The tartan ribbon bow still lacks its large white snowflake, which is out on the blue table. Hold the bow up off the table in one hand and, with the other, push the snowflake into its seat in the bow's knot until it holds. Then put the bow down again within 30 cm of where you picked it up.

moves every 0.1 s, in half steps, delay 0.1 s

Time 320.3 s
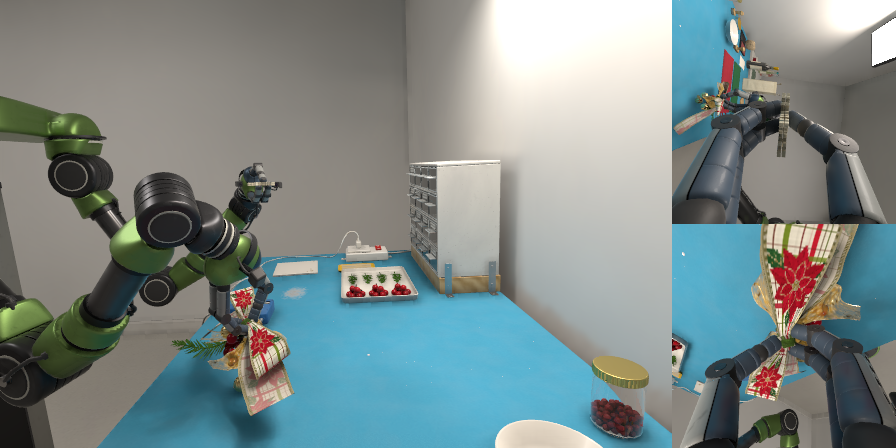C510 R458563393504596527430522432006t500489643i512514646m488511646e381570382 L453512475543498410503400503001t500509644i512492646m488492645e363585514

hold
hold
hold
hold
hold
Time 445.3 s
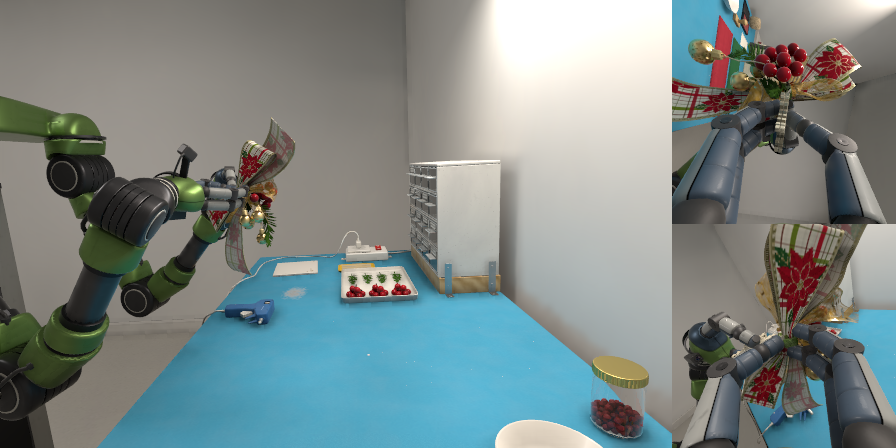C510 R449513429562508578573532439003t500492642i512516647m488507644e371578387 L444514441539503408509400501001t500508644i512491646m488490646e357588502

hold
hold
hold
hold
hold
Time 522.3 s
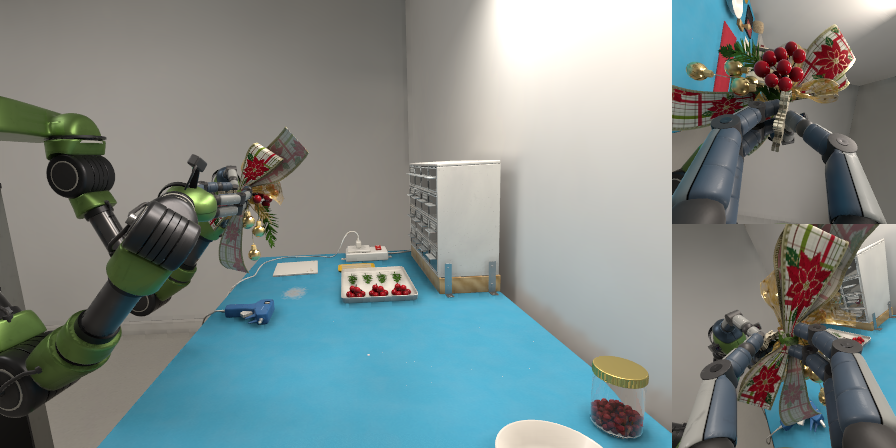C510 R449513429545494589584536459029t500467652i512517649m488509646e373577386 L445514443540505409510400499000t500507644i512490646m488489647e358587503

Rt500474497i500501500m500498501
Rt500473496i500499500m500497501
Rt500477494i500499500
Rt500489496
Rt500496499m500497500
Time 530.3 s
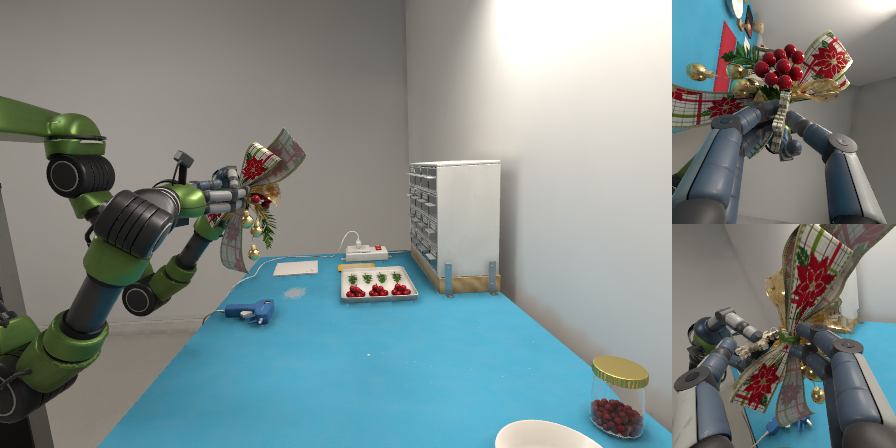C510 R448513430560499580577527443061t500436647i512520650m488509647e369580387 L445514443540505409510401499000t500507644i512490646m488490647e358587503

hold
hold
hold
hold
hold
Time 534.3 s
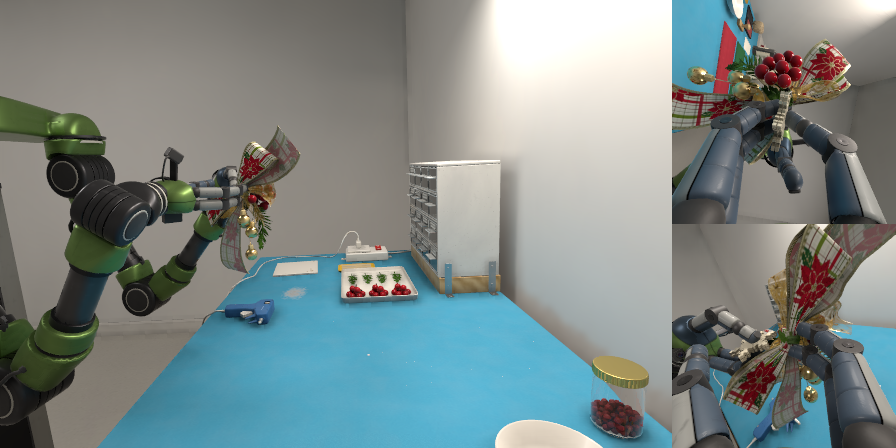C510 R447513430573503568567519428090t500407636i512521650m488509645e365582389 L445514443540505409510401499000t500507644i512490646m488490647e358587503

Rm500502503
Rm500499503
hold
hold
hold
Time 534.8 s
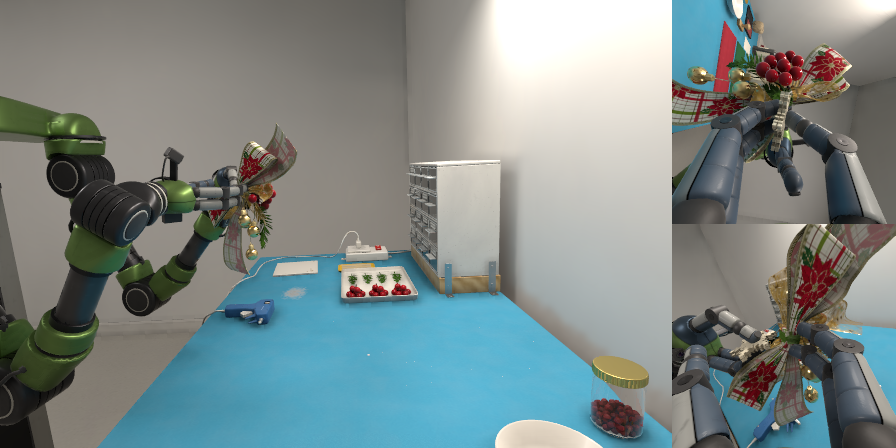C510 R447513430573503568567519428091t500407635i512521650m488509647e365582389 L445514443540505409510401499000t500507644i512490646m488490647e358587503

hold
hold
hold
R497498504497504495500
R497498504494508489500
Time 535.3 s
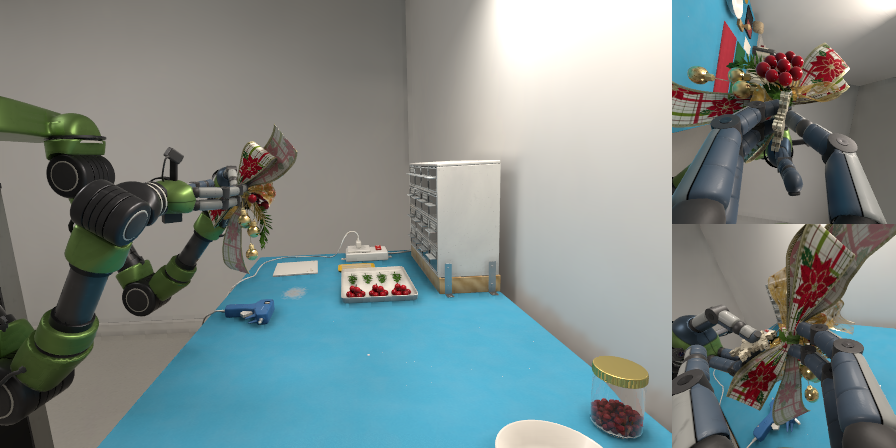C510 R447513430573503568567519428091t500407635i512521650m488508648e365582389 L445514443540505409510401499000t500507644i512490646m488490647e358587503

R496498505492510486500
R496498505491510484500
R496500505490510485500
R497500504491512487500
R497498504494508489500
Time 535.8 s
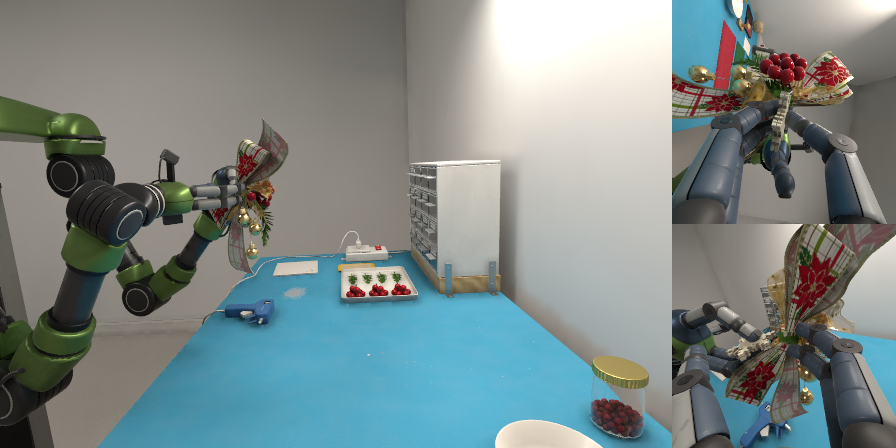C510 R447513431577500563563508423090t500407635i512519650m488507648e364583390 L445513443540505408510400499000t500507644i512490646m488490647e358587503

R498498505
R500498504
R500498504499500498500
hold
hold
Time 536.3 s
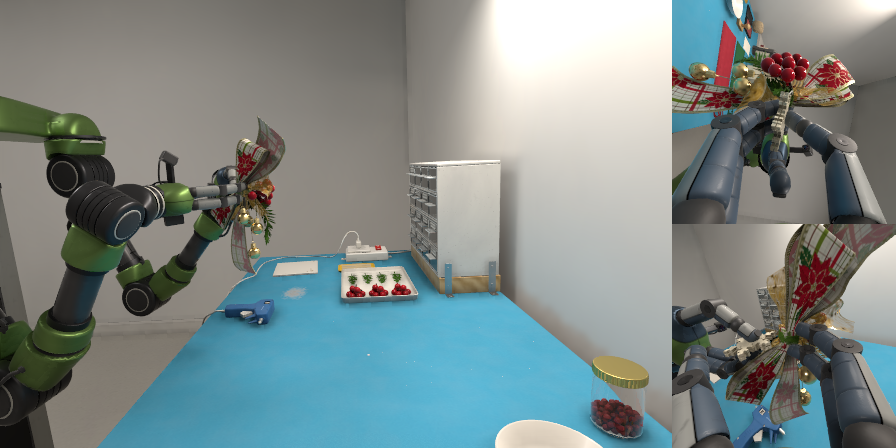C510 R447513431579498561561505421090t500407635i512520650m488507648e363584391 L445514443540505409510400499000t500507644i512490646m488489647e358587503

hold
hold
hold
hold
hold
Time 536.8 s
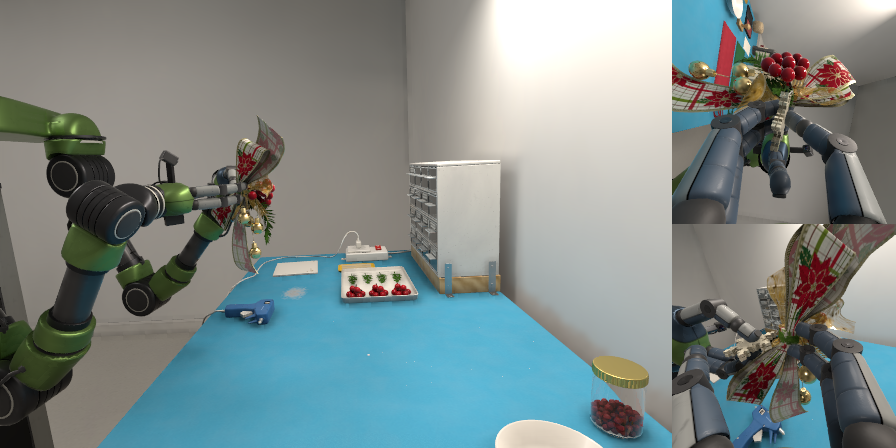C510 R447513432579498561561505421090t500407635i512520650m488507648e363584391 L445514443540505409510400499000t500507644i512490646m488489647e358587503

hold
hold
hold
hold
hold
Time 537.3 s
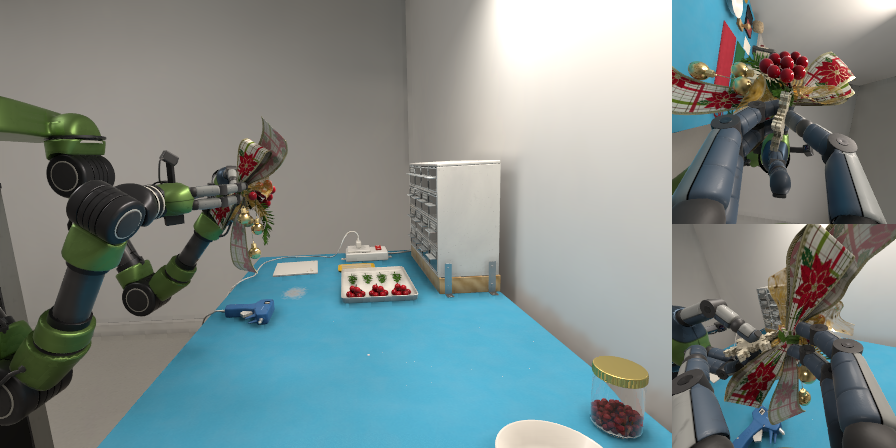C510 R447513432579499561561505421090t500407635i512520650m488507647e363584391 L445514443540505408510400499000t500507644i512490646m488489647e358587503

hold
hold
hold
hold
hold
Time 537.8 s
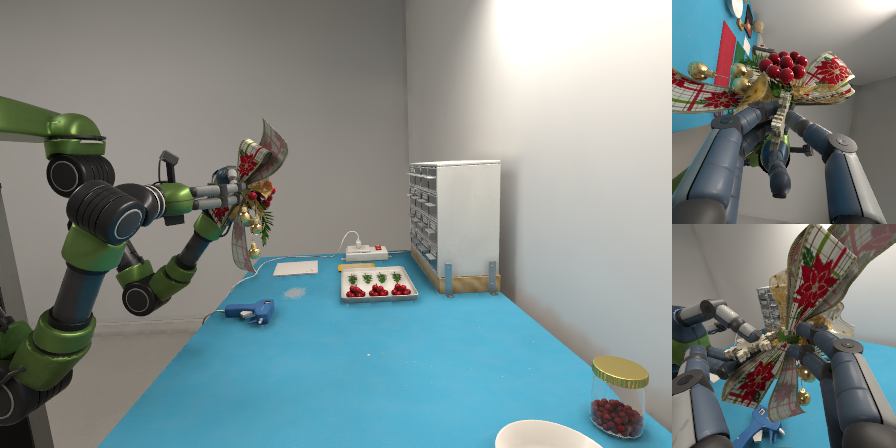C510 R447513432579498561561505421090t500407635i512520650m488507647e363584391 L445514443540505408510400499000t500507644i512490646m488489647e358587503

hold
hold
hold
hold
hold
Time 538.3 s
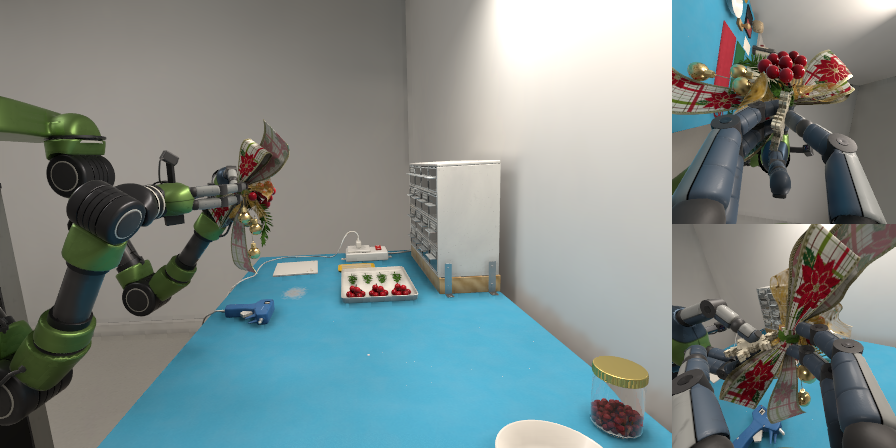C510 R447513432579498561561505421090t500407635i512520650m488506647e363584391 L445514443540505408510400499000t500507644i512490646m488489647e358587503

hold
hold
hold
hold
hold
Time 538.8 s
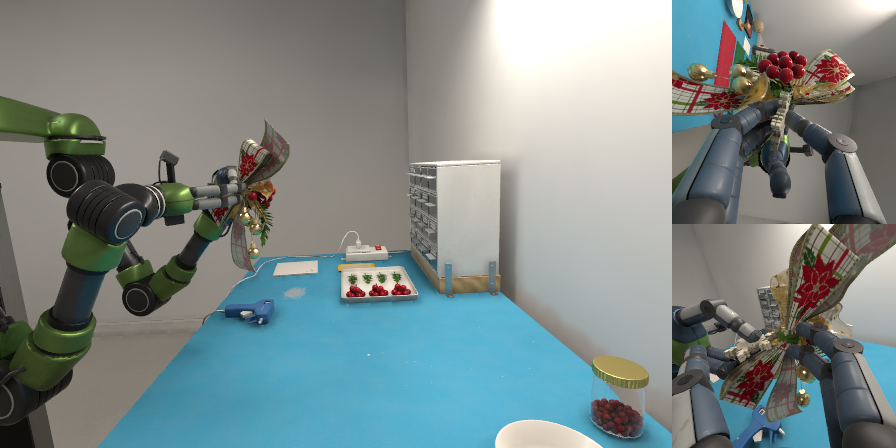C510 R447513432579498561561505421090t500407635i512521650m488506647e363584391 L445514443540505408510400499000t500507644i512490646m488489647e358587503

hold
hold
hold
hold
hold
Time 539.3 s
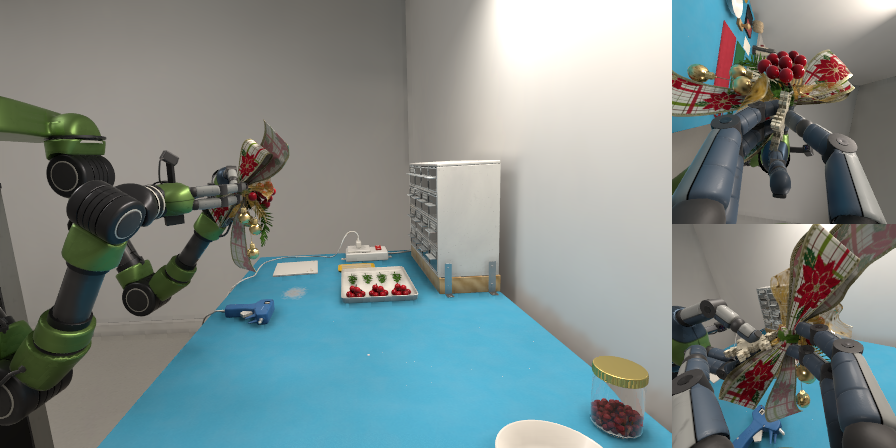C510 R447513432579498561561505421090t500407635i512521650m488506647e363584391 L445514443540505408510400499000t500507644i512490646m488489647e358587503

hold
hold
hold
hold
hold
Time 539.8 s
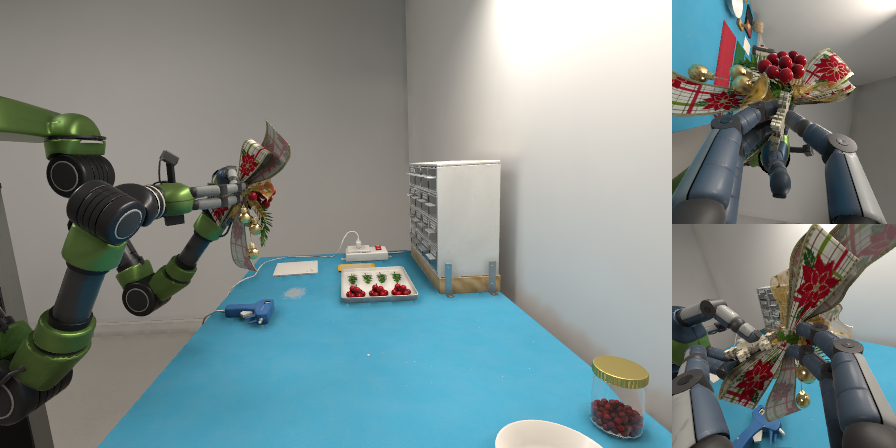C510 R447513432579498561561505421090t500407635i512521650m488506647e363584391 L445514443540505408510400499000t500507644i512490646m488489647e358587503

hold
hold
hold
hold
hold
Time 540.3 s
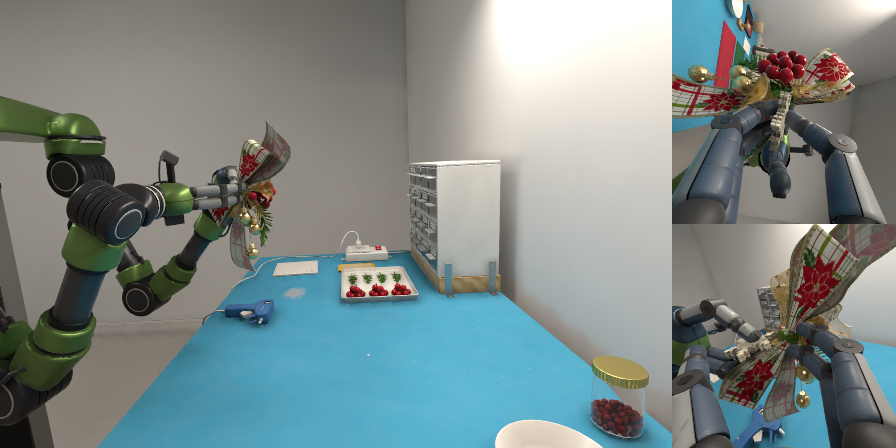C510 R447513432579498561561505421090t500407635i512521650m488506647e363584391 L445514443540505408510400499000t500507644i512490646m488489647e358587503

hold
hold
hold
hold
hold
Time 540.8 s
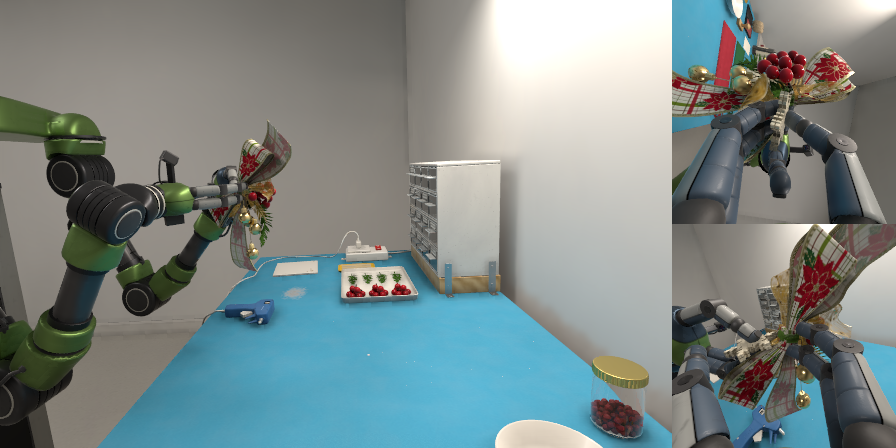C510 R447513432579498561561505421090t500407635i512521650m488506647e363584391 L445514443540505408510400499000t500507644i512490646m488489647e358587503

hold
hold
hold
hold
hold
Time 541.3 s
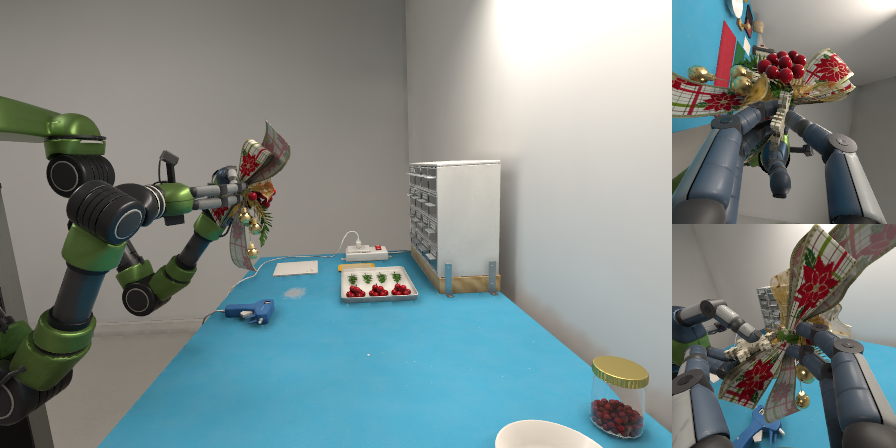C510 R447513432579498561561505421090t500407635i512521650m488506647e363584391 L445514443540505408510400499000t500507644i512490646m488489647e358587503

hold
hold
hold
hold
hold
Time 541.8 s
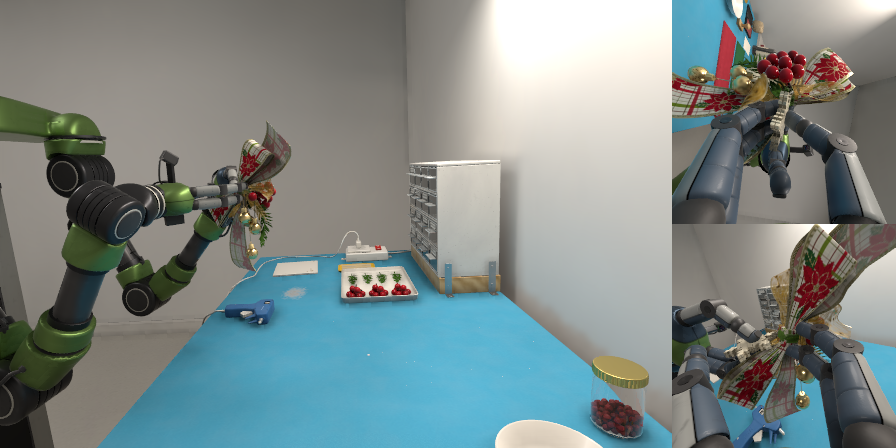C510 R447513432579498561561505421090t500407635i512521650m488506647e363584391 L445514443540505408510400499000t500507644i512490646m488489647e358587503

hold
hold
hold
hold
hold
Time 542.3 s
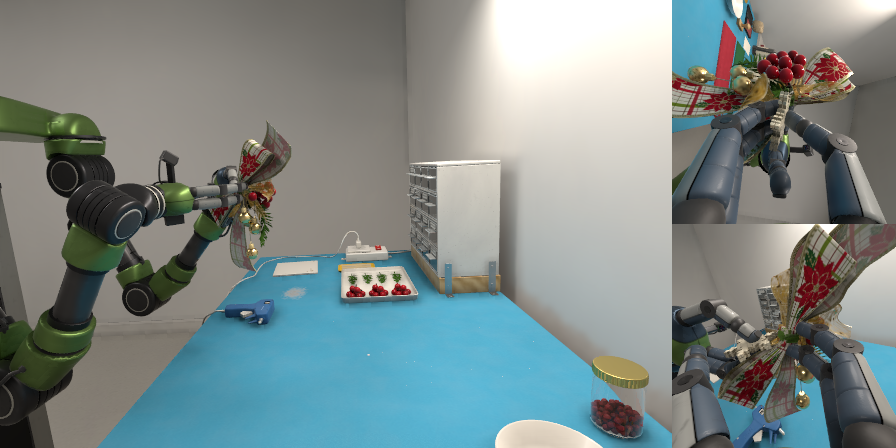C510 R447513432579498561561505421090t500407635i512521650m488506647e363584391 L445514443540505408510400499000t500507644i512490646m488489647e358587503

hold
hold
hold
hold
hold
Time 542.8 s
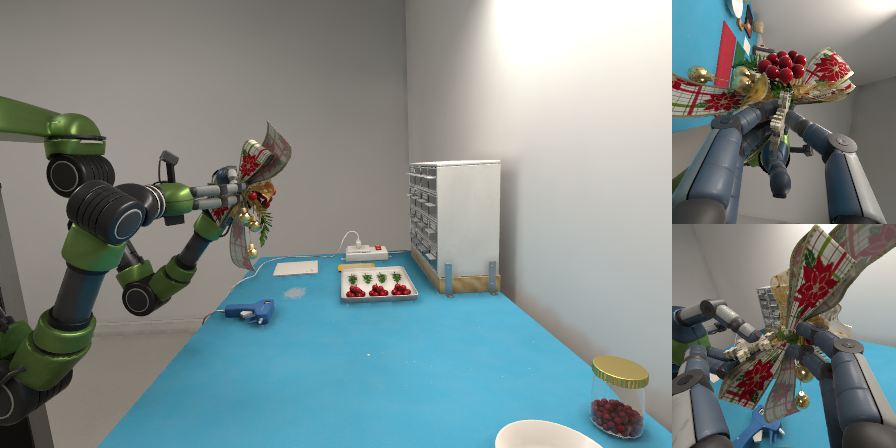C510 R447513432579498561561505421090t500407635i512521650m488506647e363584391 L445514443540505408510400499000t500507644i512490646m488489647e358587503

hold
hold
hold
hold
hold
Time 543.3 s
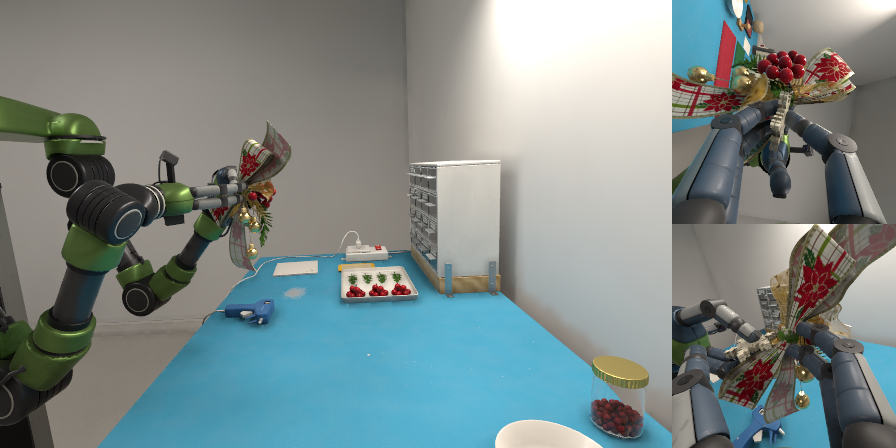C510 R447513432579498561561505421090t500407635i512521650m488506647e363584391 L445514443540505408510400499000t500507644i512490647m488489647e358587503

hold
hold
hold
hold
hold
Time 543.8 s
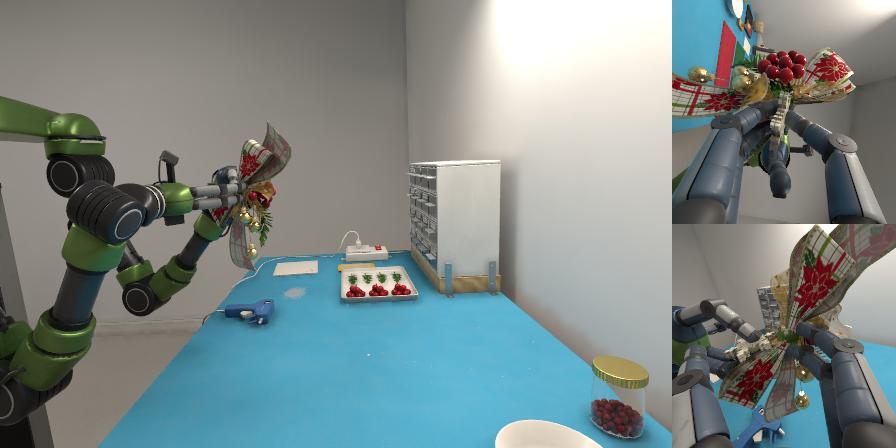C510 R447513432579498561561505421090t500407635i512521650m488506647e363584391 L445514443540505408510400499000t500507644i512490647m488489647e358587503

hold
hold
hold
hold
hold
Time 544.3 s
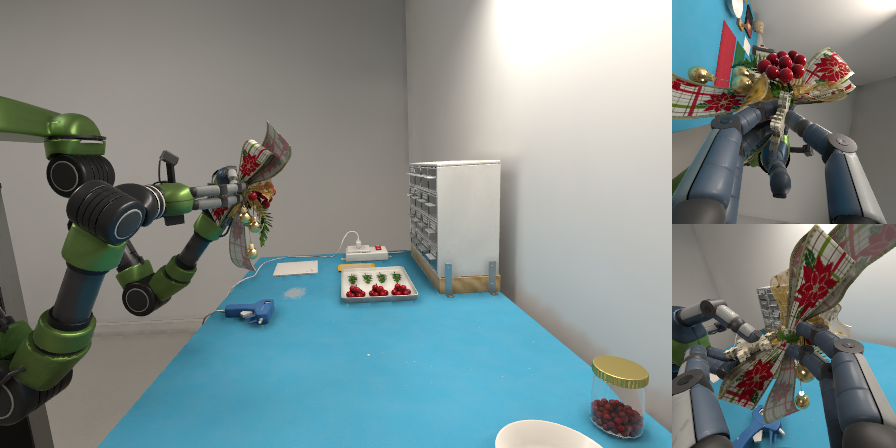C510 R447513432579498561561505421090t500407635i512521650m488506647e363584391 L445514443540505408510400499000t500507644i512490647m488489647e358587503

hold
hold
hold
hold
hold
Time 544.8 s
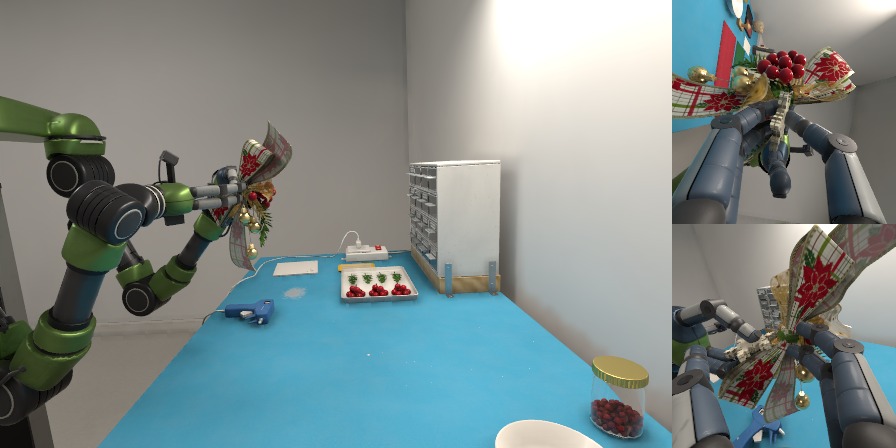C510 R447513432579498561561505421090t500407635i512521650m488506647e363584391 L445514443540505408510400499000t500507644i512490647m488489647e358587503

hold
hold
hold
hold
hold
